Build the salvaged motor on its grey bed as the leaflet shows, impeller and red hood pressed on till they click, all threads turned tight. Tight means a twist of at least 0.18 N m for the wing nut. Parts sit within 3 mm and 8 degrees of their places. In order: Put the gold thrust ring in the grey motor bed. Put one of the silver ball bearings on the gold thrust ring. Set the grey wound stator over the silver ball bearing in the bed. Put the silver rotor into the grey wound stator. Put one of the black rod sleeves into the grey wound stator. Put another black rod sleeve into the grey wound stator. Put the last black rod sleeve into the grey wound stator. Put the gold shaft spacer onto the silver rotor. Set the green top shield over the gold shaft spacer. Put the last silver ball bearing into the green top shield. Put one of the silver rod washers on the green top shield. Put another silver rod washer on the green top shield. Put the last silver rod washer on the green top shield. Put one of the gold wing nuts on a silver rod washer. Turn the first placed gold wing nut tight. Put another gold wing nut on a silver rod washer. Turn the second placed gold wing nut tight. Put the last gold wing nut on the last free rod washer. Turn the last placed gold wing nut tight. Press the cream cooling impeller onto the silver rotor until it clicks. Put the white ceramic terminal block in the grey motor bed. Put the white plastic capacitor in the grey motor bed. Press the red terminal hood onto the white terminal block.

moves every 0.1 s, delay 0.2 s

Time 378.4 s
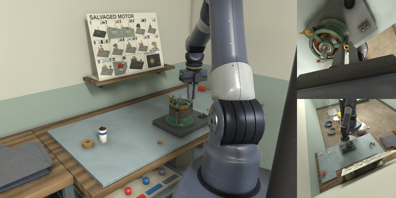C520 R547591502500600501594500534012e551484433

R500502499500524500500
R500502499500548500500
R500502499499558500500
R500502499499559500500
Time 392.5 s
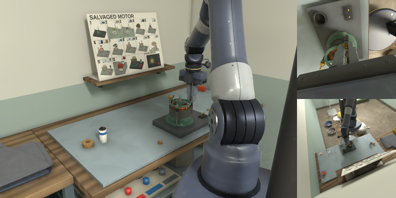C520 R547592502501600501574500433012e551484434

hold
R501500499499505500500
R501500499499525500500
R501500499499547500500
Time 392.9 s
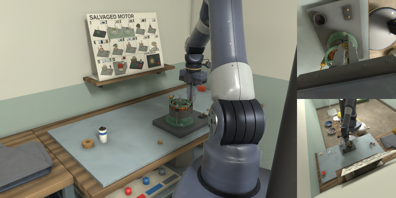C520 R547592502501600501573500432012e551484434

R501500499499557499500
R501500499499556499500
R501500499500536500500
R501500499500514500500
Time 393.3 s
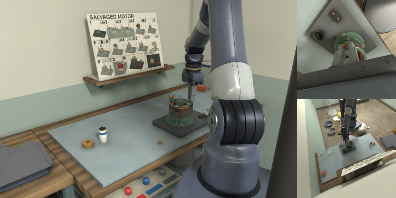C520 R547592502501600500516500401013e551484434

hold
hold
R501500499499526500500
R501500499499546500500
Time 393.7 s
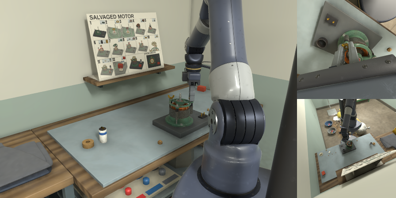C520 R547592502501600500496500400013e551484434

R501500499499535500500
R501500499500515500500
hold
hold
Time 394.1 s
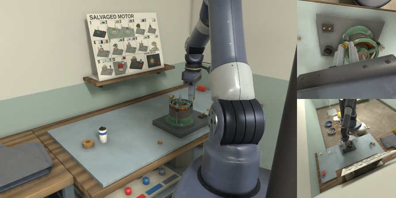C520 R547592502500600499455500411013e551484434

R501500498499526500500
R501500498499546500500
R501500498499535500500
R501500498499515500505
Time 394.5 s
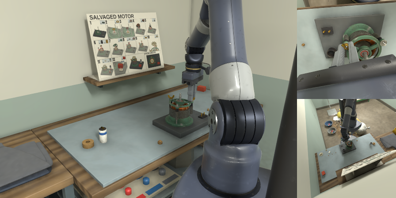C520 R547592502500600500435500424013e551484434

hold
hold
hold
hold
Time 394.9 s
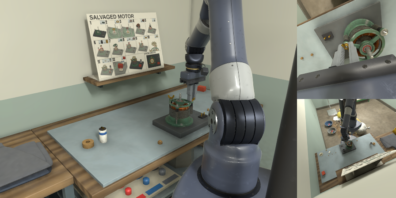C520 R547592502500600499421499439013e551484434

R501500498499525500500
R500500498499544500500
R501500498499534499500
R500500498499515500505
R500500498499505500500
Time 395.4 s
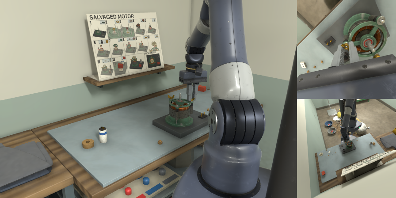C520 R547592502499600500404499471015e551484434

hold
hold
hold
R500500498499502500521
hold
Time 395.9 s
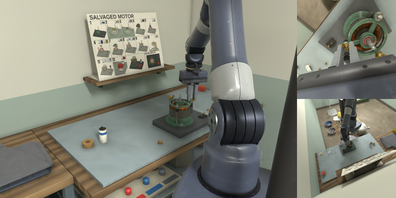C520 R547592502500600499403499476015e551484434

hold
hold
hold
hold
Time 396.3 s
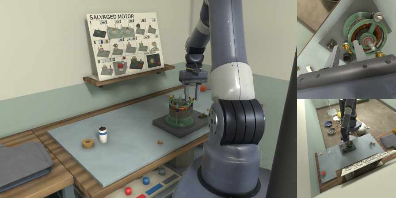C520 R547592502499600499403499477036e551484434

R500488500
R500476500
R500468500501500500500
R500466500
R500472499
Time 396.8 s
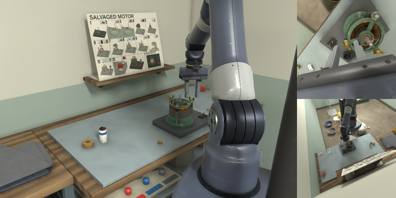C520 R547587502500600499403499478036e551483432

R500483499
R500492500
hold
hold
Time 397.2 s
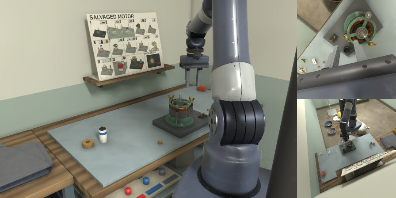C520 R547576502500600500403499478036e552480427

B500499500
B498494500
B494484500
B490472499
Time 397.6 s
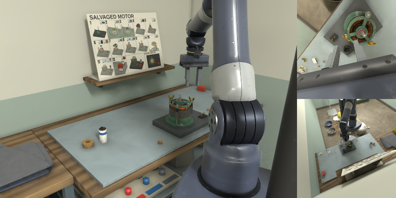C520 R547575502500600499403500478036e552480427

B487461499
B484452499
B482446499
B480441499
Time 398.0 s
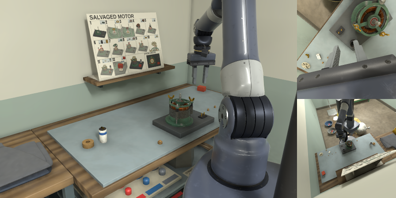C520 R558575511500600500402500478036e561480435

B479439499
B479440499
B480442499
B482447499
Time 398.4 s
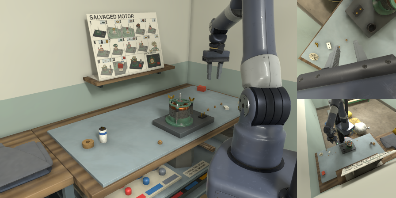C520 R579575530500600499402499478036e580480452

B485455499
B488465499
B491474499
B495486500
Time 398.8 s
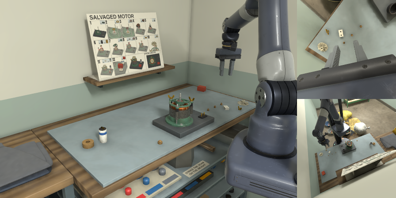C520 R597575545499600499402499479036e599480468

hold
hold
hold
hold
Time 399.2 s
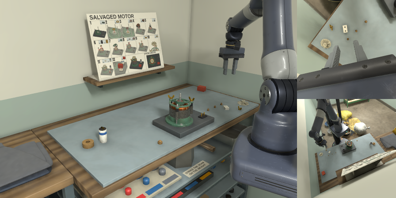C520 R601575548499600499402499479036e605480473

hold
hold
R503503499500487500500
R505507499501474499500
